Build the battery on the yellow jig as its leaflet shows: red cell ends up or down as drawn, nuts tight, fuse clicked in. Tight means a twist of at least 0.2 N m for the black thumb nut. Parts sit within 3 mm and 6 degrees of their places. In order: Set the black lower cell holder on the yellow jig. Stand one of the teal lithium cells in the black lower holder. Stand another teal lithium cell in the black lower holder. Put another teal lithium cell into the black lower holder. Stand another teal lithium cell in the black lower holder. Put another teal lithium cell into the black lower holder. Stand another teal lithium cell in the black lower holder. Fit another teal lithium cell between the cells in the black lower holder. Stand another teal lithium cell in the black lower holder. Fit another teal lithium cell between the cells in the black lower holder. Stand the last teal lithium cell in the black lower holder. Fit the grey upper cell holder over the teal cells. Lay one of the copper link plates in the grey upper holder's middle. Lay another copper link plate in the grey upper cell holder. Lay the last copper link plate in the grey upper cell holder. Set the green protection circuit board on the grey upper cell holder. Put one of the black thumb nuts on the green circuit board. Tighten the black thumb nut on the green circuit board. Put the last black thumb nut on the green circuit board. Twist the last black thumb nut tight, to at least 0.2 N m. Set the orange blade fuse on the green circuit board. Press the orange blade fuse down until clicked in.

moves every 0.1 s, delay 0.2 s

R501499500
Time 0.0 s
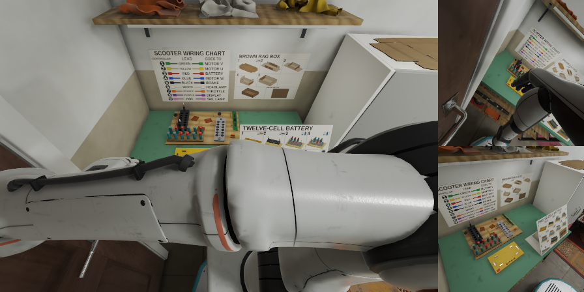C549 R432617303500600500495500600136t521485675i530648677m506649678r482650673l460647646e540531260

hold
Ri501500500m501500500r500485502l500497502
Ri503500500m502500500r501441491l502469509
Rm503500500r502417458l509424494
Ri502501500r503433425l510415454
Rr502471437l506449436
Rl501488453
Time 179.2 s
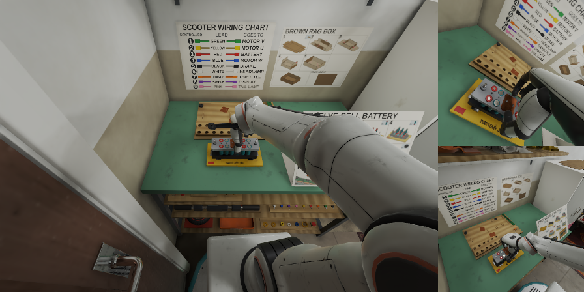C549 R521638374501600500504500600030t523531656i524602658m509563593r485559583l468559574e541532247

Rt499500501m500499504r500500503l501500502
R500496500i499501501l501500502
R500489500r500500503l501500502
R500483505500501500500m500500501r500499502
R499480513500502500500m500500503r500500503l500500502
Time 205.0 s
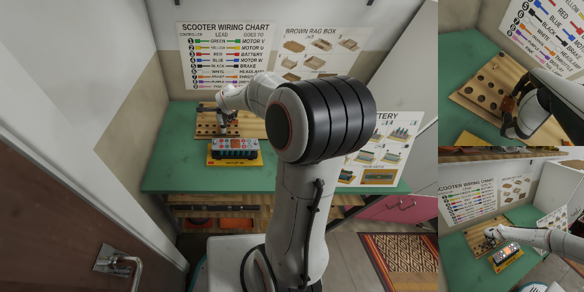C549 R507652413501600501499499600031t522530658i522603660m509562605r486557594l470556584e532537291

R501505499
R501505499
R501505499500500500500t499500501
Ri500501501
hold
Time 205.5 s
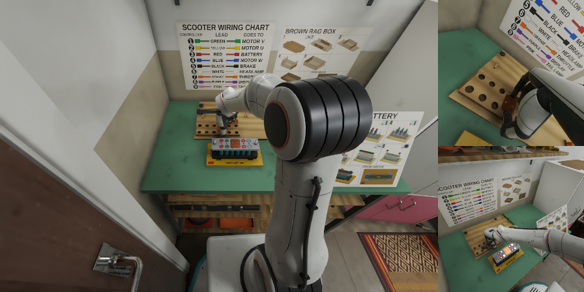C549 R507653414500600502499498600030t522530657i523602659m509562605r486557594l470556584e532537292

Rt500499501
Ri500502501
Rt502503497i501499497
Rt502505497i501496497
Ri501495498
hold
Ri500495500
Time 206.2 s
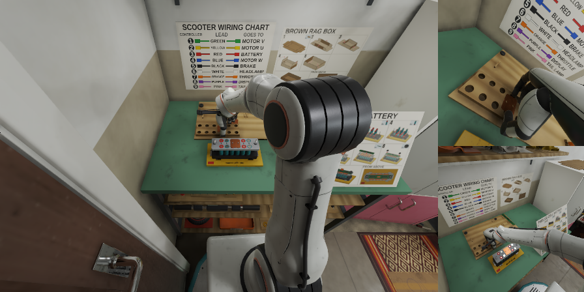C549 R507654413500600502499498600025t523534655i524599656m509562605r486557594l470556584e532537292

Ri500499500
Rt500500501i501497499
Rt500507499i501492496m500500497r500501496l500500497
Ri501492497m500499495r500500496l501500496
Rt500503500i501495498r500500496
Rt500501501i501497499m500500496r500501497l500501497
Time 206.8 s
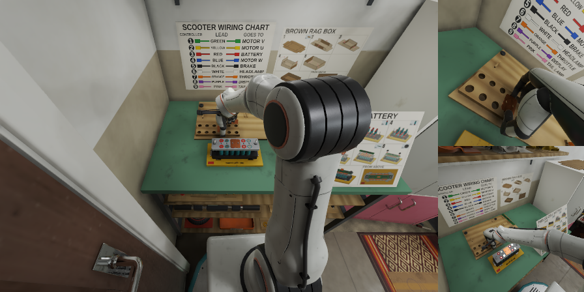C549 R507654413501600502499498600024t523534655i524597656m509561602r486557591l470556582e532537292

Rm500501498l500501499
Ri500497499m500501500
hold
R500500498
R501498498
R501494498
R501489498
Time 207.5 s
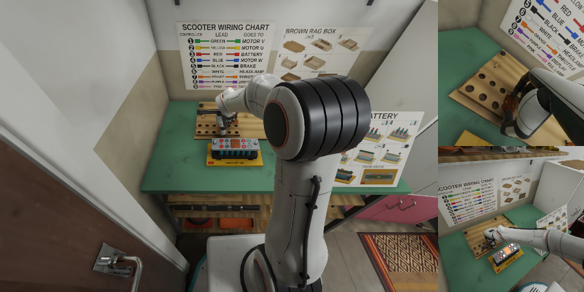C549 R506654413501600502499498600024t523534655i524597656m509562599r486558588l470557580e532537292

R501482493t500502499r500500501
R501476487
R501470478
R502468470499500500500
R502472462
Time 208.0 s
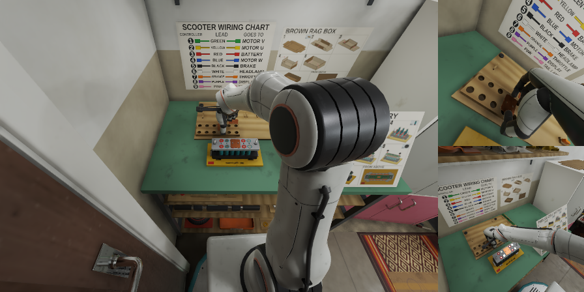C549 R507645409501600502499498600024t523534656i524597656m509562599r486558589l470557580e534534282

R503480457
R503488453498501500500
R503494452i500498500
R503500456
R503504466497500499500t501505497i501496499
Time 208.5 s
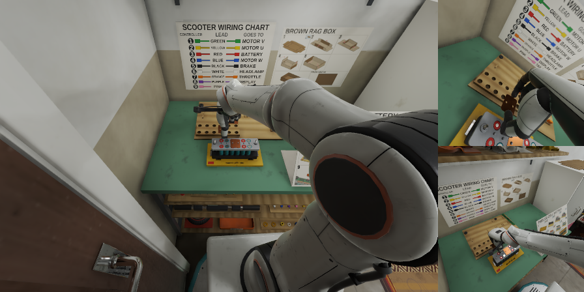C549 R508634387500600502500498600024t523534656i524597656m509562599r486558589l470557580e539531258

R502505478t501506497i501495499
R501505489498500500500
hold
Rt500504499
hold
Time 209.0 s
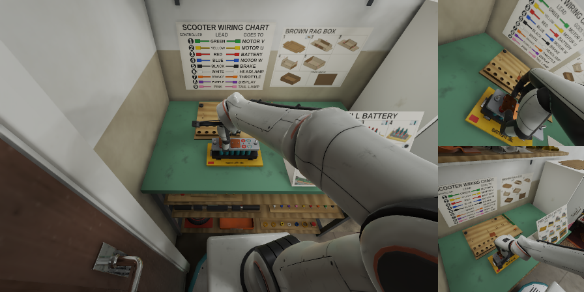C549 R508636374501600501500499600024t524534654i524597657m509562599r486558589l470557580e542532250

hold
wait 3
R500500500
hold
hold
hold
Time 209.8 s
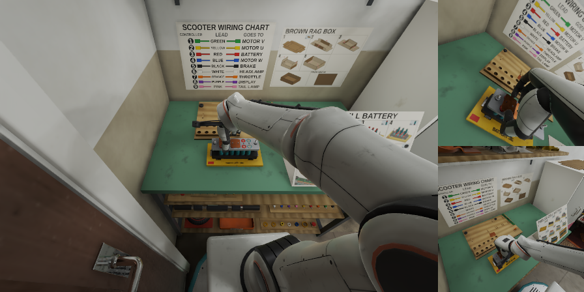C549 R508636375501600500500500600024t524534655i524597657m509562599r486558589l470557580e542532251

R501501500500500502500
R502502499500500503500
R502504499501500504500
R501504499
R501504500500500502500
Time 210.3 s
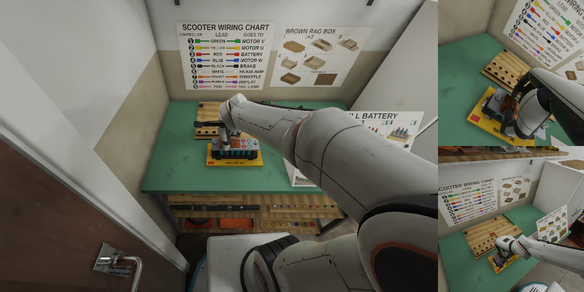C549 R508637374497600500500500600024t524534655i524597657m509562599r486558589l470557580e542532250

hold
R500502499
R500500499
hold
hold
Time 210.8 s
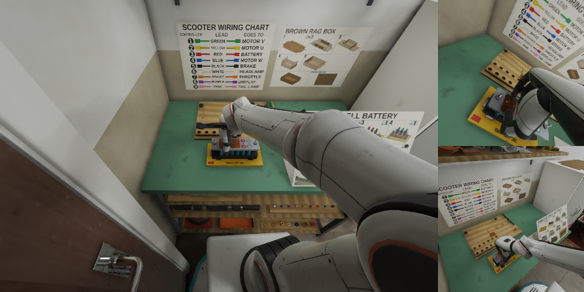C549 R508638375495600500500500600024t524534655i524597657m509562599r486558589l470557580e542532250

Rt500502499i500497499
Rt500501500i500500501
Rt500499500i500501500
Rt500498500i500502500
Rt500497500i500503500
Rt500496501i500504500
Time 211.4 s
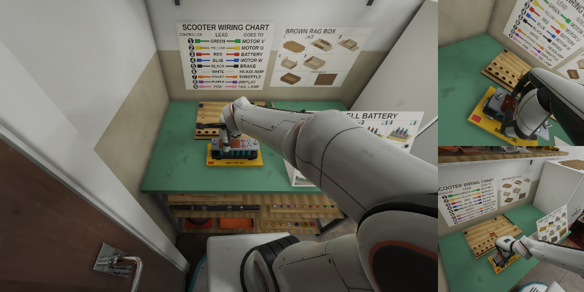C549 R508639374495600500500500600025t523534655i524597658m509562599r486558589l470557580e542532250

Rt499497504i499506503m500500502r500500502l500499502
Rt499499503i498506503m500500504r500500503l500500502
Rm500500504r500500503l500500502
Rm500500503r500500503l500500502
R501497500i500499499m500500502r500499502
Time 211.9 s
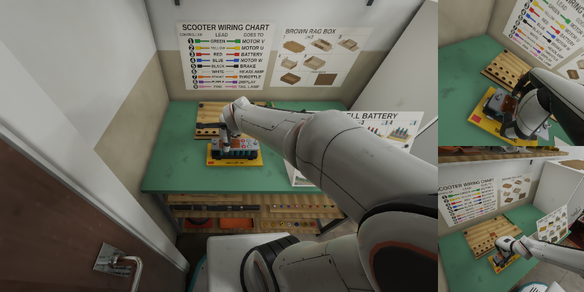C549 R508638375495600500500500600031t523530657i522604660m509562602r486558591l469556582e542532250

R501490501500499500500i501498499l501499502
R502485505501496500500
R503483513501490500500i500498500
R505488519500486500500
R506496522500484500500
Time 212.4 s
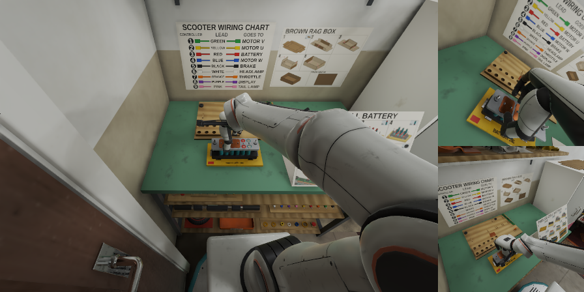C549 R509634376496600501496499600031t522530658i523604659m509562605r486557594l470555584e541532250

R506503523501484500500
R506505524502484500500
R506505524502483501500
R507506525502482501500
R507507527502482501500
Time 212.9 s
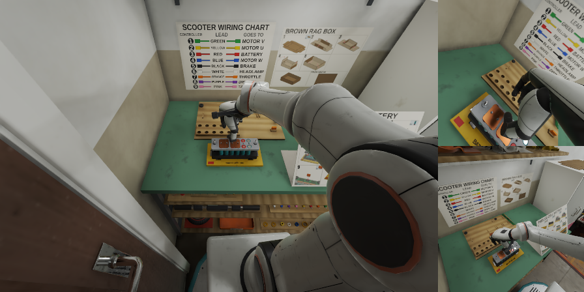C549 R512634388497600500466499594031t522530658i523602659m509562605r486557594l470555585e539531265

R508510531501479500500
R509512536501475500500
R510515539501473501500
R510516539501473501500
R510517539501473500500
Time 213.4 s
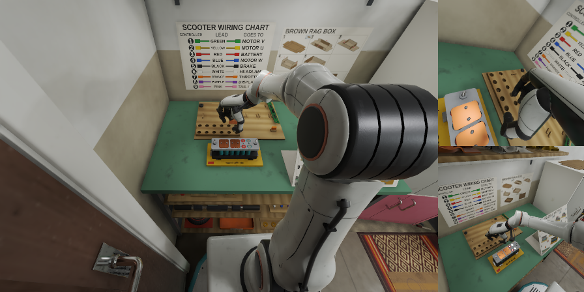C549 R516639405498600500431498572031t522530658i523602659m509562605r486557594l470555585e541537292

R510516537501474500500
R510516535501476501500
R509516532501477501500
R507514525501482500500
R504511515501490500500
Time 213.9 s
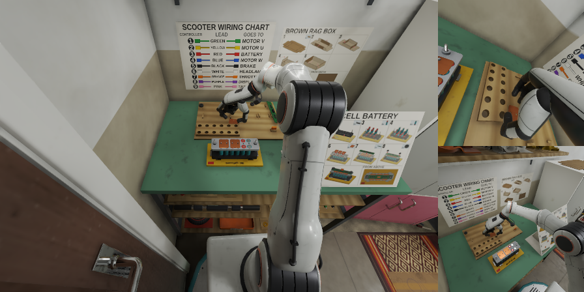C549 R521648425498600500405498531031t522530658i523602659m509562605r486557594l470555585e546558323

R502505506501496500500
hold
hold
hold
hold
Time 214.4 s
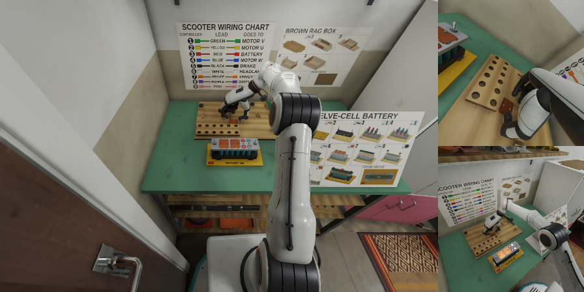C549 R523652431498600501401498517031t522530658i523602659m509562605r486557594l470555585e547566330

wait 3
R500501499
R501504500500499500500
R502507500500498499500
R502509500
R501509500
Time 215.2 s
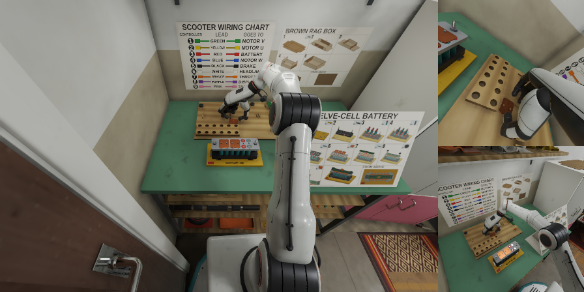C549 R523654431498600501401498516031t522530658i523602659m509562605r486557594l470555585e547567330

R501508500
R501505499
R501504499
hold
R500504499
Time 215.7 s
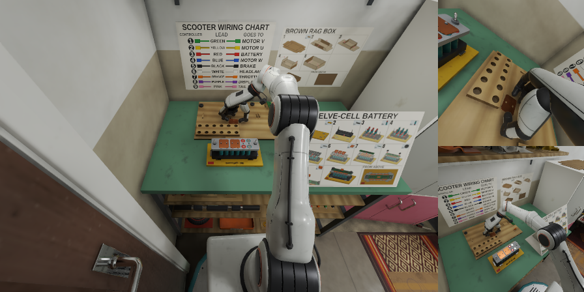C549 R523657432499600501401499515030t522530657i523602659m509562605r486557594l470555585e547568331

Ri500501500
hold
Rt501503497i501498497
Rt501505498i501495498
hold
Rt501503500i501495500
Rt500497501i500499500
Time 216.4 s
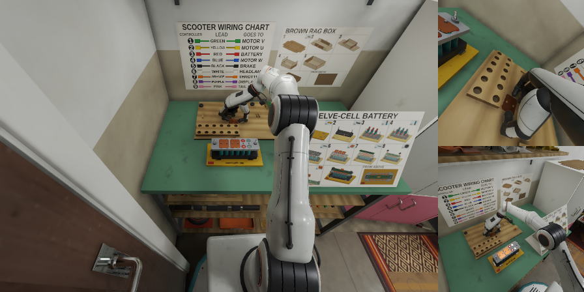C549 R523658431499600501401499515025t523534655i524599656m509562605r486557594l470555585e547568331

Rt500503500i501494498m500500499r500500498l500500499
Rt501510498i502489496m500500495r500500496l501500496
Rt501516496i502484494r500500496
Rm500500495r500500496l501501496
Rt502518494i503482493m500500496r500500496l501501496
Rm500500496r500500496
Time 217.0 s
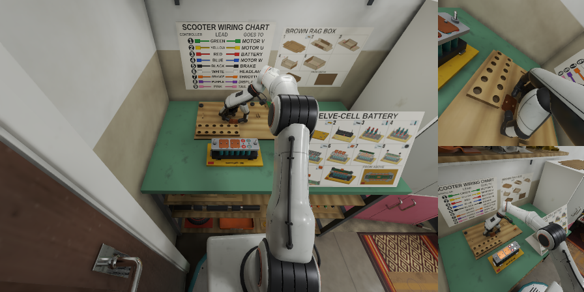C549 R523658431499600501401499515025t523534655i524598656m509562600r486557590l470555581e547568331

Rm500500496r500501496l500501497
Rm500500496r499501496l500501497
Rm500500496r499501496l500501497
R501500499m500500496l500501497
R501497499m500501497r500502498l500501498
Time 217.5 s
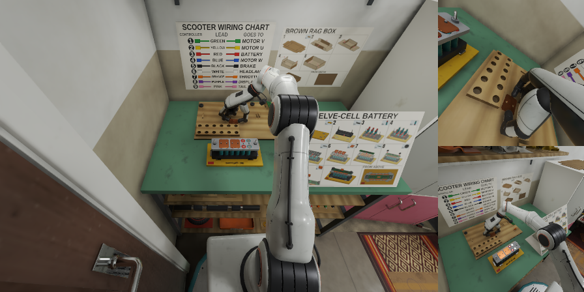C549 R523657432499600501401499515025t523534655i524598657m509562594r486557583l470557575e547568331

R501493499
R500488499501500500500m500502498r500502499l500501499
R500484498
R501480496500502500500r499502499
R502478489500507500500
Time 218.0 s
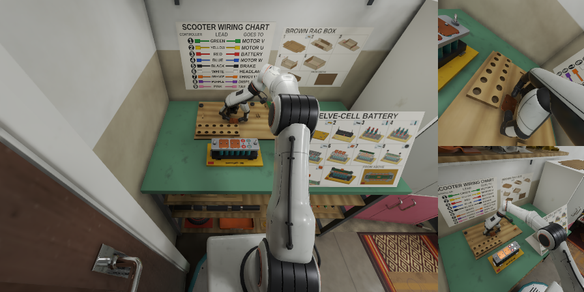C549 R523654431499600501401499515026t524534656i524598657m509564589r486559580l469559573e547566330

R503477480499513500500
R504480472499519500500
R505485467500523499500
R506487462500525499500
R506487459500527499500
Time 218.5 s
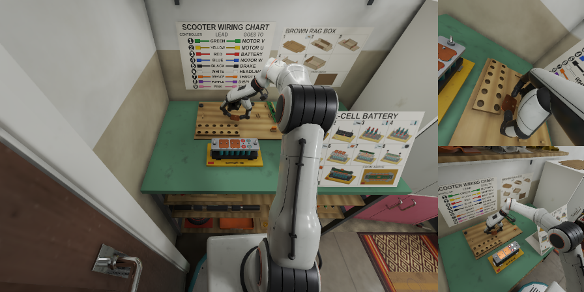C549 R525644422499600501407499538026t524534656i524597657m509564589r485561580l469559572e545549312

R506487459499528500500
R506487457499529499500
R507488458499528499500
R506490459499528499500
R506493461499526498500
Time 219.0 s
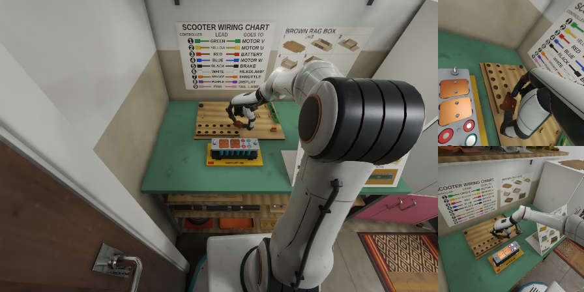C549 R528637401500600500439500580026t524534656i524597657m509564589r485561580l469559572e541533279

R505495467499522498500
R504496470499520498500
R505498471498519498500
R505500472498518498500
R504502480499514499500
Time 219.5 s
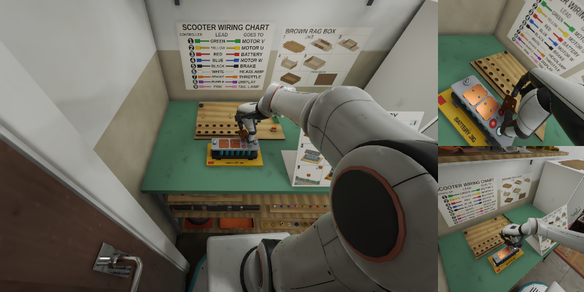C549 R531634382500600500481500598026t524534656i524597657m509564589r485561580l469559572e539531252

R502503487499509499500
R501503494499504498500
hold
R501499500499500499500
hold
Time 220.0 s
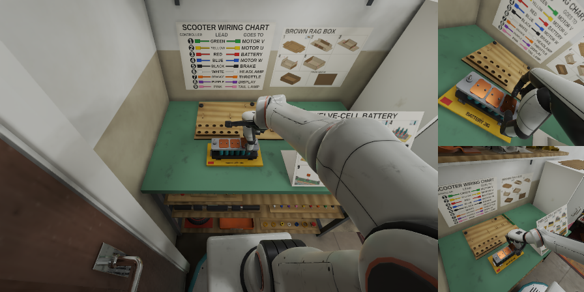C549 R532636374501600500500500600026t524534656i524597657m509564589r485561580l469559572e539532245

hold
R501501500
R502502500
R502504500500501501500
R502505500501501501500
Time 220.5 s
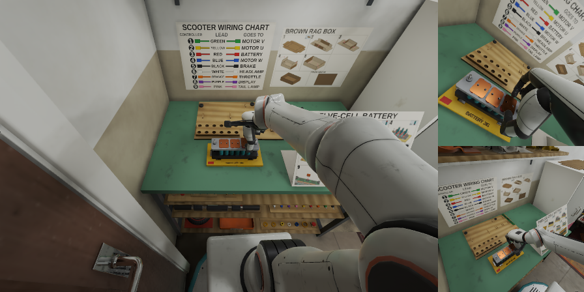C549 R532636374501600499500501600026t524534656i524597657m509564589r485561580l469559572e539532246

R502505500
R501503500
hold
R501500500
hold
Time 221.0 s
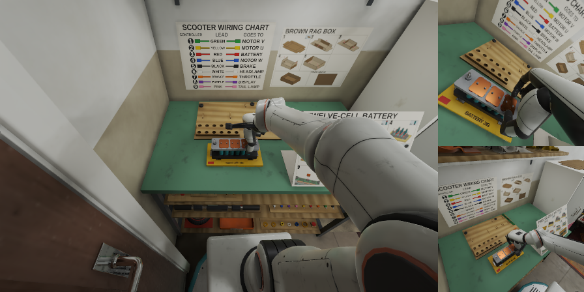C549 R533638374500600500501500600026t524534656i524597657m509564589r485561580l469559572e539532246

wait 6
R501500500t500513495i501488496
Rt500504499i500496499
Rt500499500i500501500
Rt500498500
Rt499497500i500503500
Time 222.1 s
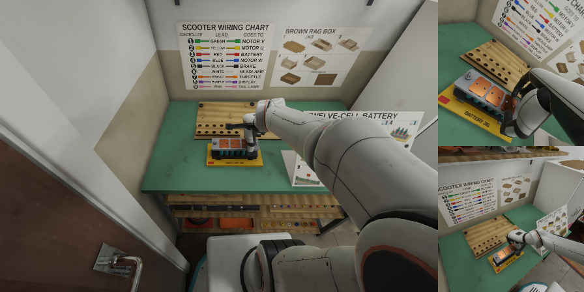C549 R533638374501600500501500600026t524534656i524597657m509564589r485561580l469559572e539532246

Rt499495503i499505503m500499504r500499502l500499502
Rt499497503m500499508r500498506l500499505
Rt498499502m500499508r500499504l501497507
R500500500t498500501i499503502m500499507r500499503l501498505
R500496500t498500501r500500503l501499503
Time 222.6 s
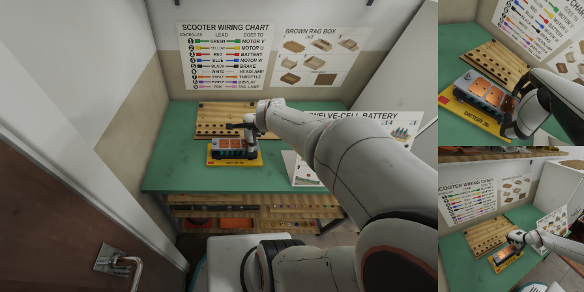C549 R533638374501600500501500600032t523530658i523601659m509563595r486559584l468558576e539532246

R500489499t500500501m500499503l501500502
R500480499t501500500i500500499m500500503r500500503l501500502
R500476500i500499499m500500504r500500503l501500502
R500479500r500500503l500500502
R500486500m500500503r500500503l500500502
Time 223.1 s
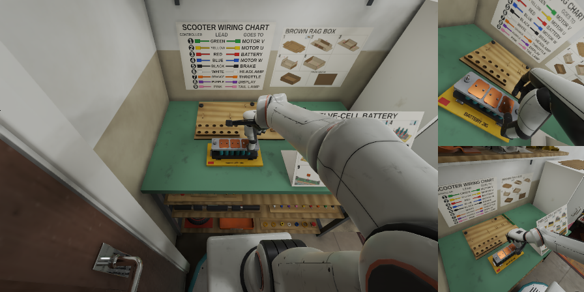C549 R533632374501600500501500600032t522530659i522604660m509562602r486559588l469556581e539533243

R501494500
R501497500r500499502l501499501
Rl501499501
Rr500499501
R501500501t501504496i501496497r500499501
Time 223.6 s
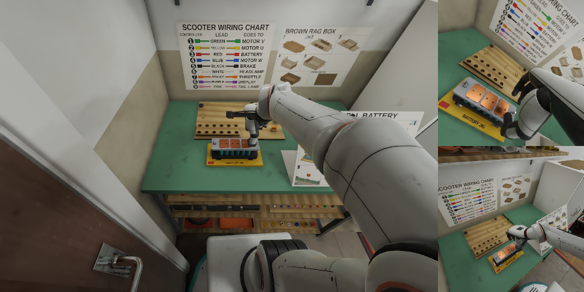C549 R533627374501600500501500600032t522529659i522603660m509562605r486558592l470556584e539533242

R504502507t502509496i502491497
R509503515t502511497i502489498
R516506526t501508499i501494499
R523507535i500496500
R526509541
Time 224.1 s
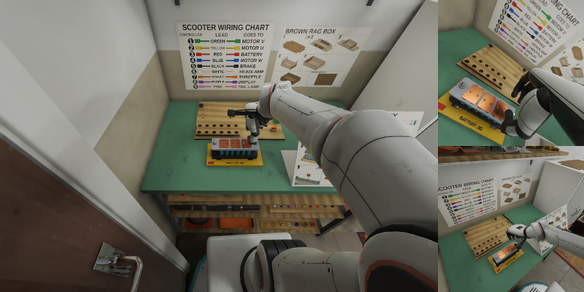C549 R536628379501600500501500600017t524539655i525593657m509562605r486557594l470555584e539532250

R526509542501501501500
R527510543t500497500
R527510542t500501499i501495498m500500498r500500499l500500499
R527510542t501500500i500499500m499500500r500500501l501500500
R527510543t500503499i500497499r500500499
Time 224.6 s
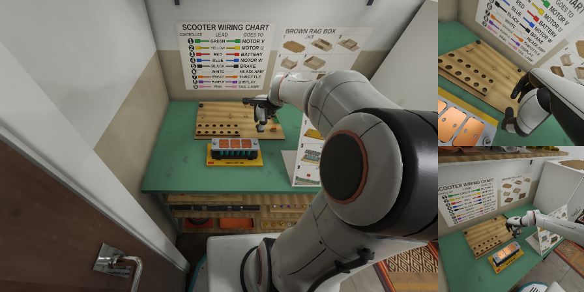C549 R550633401499600498501502600015t524541654i524591657m509562605r486557594l470555584e541532275

R527509543t500501501i500502501r500500501l500500501
R527509543m500500501
R526509543
R526509542501500500500
R527509543
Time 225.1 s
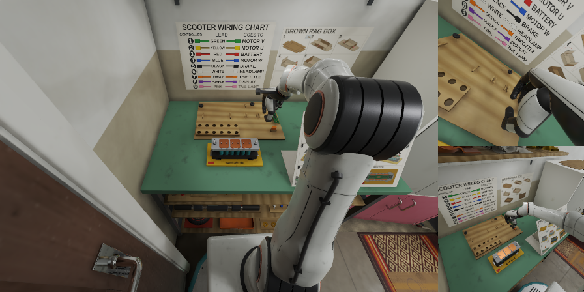C549 R564639424499600498501502600012t524543655i525590657m508562605r486557594l469555585e548541299

R526510542
R523510538
R520509533
R514507522
R508505512
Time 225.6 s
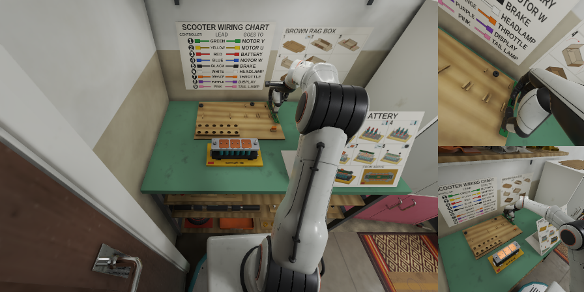C549 R578645446499600497501503600012t524543655i525590657m509562606r486557594l469555585e556556319

R503501505
hold
R500499499
hold
hold
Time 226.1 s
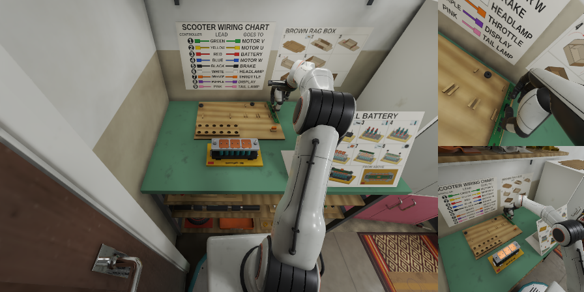C549 R581647451499600499501501600012t524543655i525590657m509562606r486557594l469555585e557559322

R500501499501500497500
R500505499501499495500
R500510498501497492500
R501512498501496490500
R500511498501497492500
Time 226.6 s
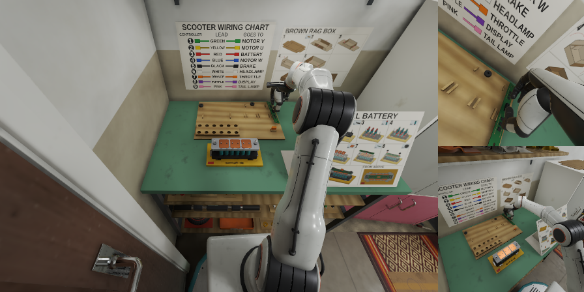C549 R582649451504600500500500600012t524543655i525590657m509562606r486557594l469555585e556558321

R500509499500498495500
R501507499
R501504499
hold
Ri499500500
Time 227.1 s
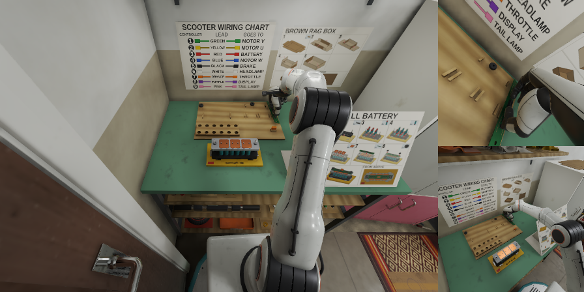C549 R582655451514599500496500600012t524543655i525590657m509562606r486557594l469555585e555559322

hold
hold
hold
Rt500504500i500497500
Rt500505500i501495500
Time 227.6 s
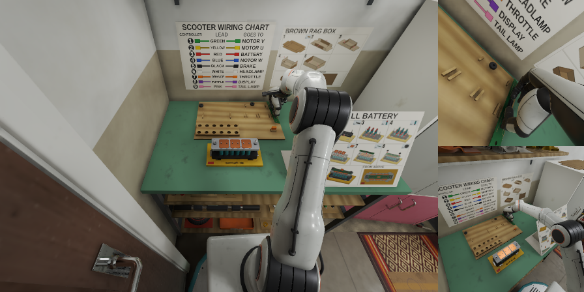C549 R582655451514599501496500600012t524543655i525590656m509562606r486557594l469555585e555559322

hold
Rt500498500i500499500
Rt500502498i500497498m500500499r500500498l501500498
Rt501506497i501493497m500500495r500500496l501501496
Rt501510496i501491496r500500496
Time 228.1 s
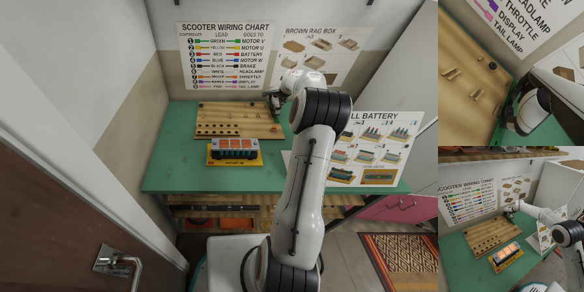C549 R583655451514599500496500600008t524545655i525587656m509562605r486557594l470555585e555559322

R500498499m500500495r500500496l501501496
R500496499t501506498i501494498m500500496r500500496l501501496
R500491499t501503499i501496499m500500496r500500496
R498487497501502500500m500500496r500501496l500501497
R492483489500507500500m500500496r500501496l500501497
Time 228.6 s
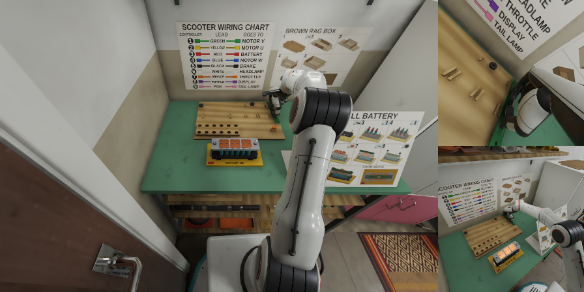C549 R582654451514599500496500600006t525546654i525586656m509562597r486557587l470557578e555558321

R485482481498511500500t500505499m500500496r500501496l500501497
R478483474497515500500t500506498i500495498m500500496r500501496l500501497
R475486469497519499500t500507498i501494498m500501497
R472488464496521498500t500508497i501493497m500502498r499502498l500501498
R469487462495522497500t501509496i502492496m500502498
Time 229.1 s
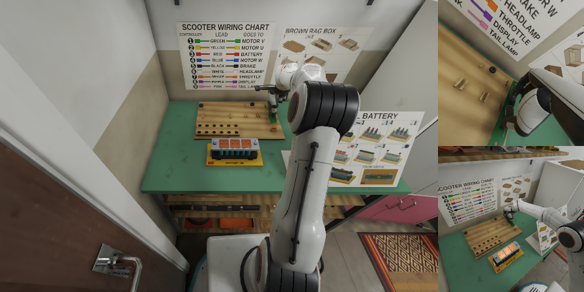C549 R574646440513599495519502598006t525547655i525586656m509562591r486558581l469559573e548549312

R467487459495524496500t501510495i502490495r499502499
R467486459494525495500
R467487458494525495500t501511495i501489495
R466486457494525495500
R467487457493525495500
